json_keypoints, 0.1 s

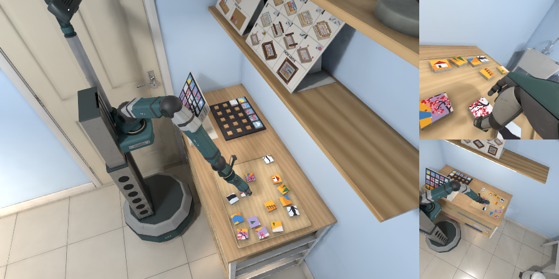R 506 -489 45, 30 9 -95, 31 -95 1, 37, tips 15 11 124, 15 82 125, 6 44 74. Base. Camera 162 -1058 1227, 19 62 -76, 93 -36 -6
{"arm": {"points": [470.6, -498.9, 158.9, 497.3, -461.6, 44.4, 514.8, -515.7, 45.0], "thumb": [15.1, 11.1, 124.4], "index": [15.0, 82.3, 125.1], "middle": [6.4, 43.5, 74.1]}, "base": [0.0, 0.0, 0.000]}

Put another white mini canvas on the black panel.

{"arm": {"points": [499.2, -493.1, 165.5, 490.0, -465.3, 45.7, 523.3, -511.9, 46.0], "thumb": [15.0, 10.9, 124.4], "index": [15.2, 81.7, 125.1], "middle": [6.5, 43.6, 73.4]}, "base": [0.1, 0.0, 0.000]}
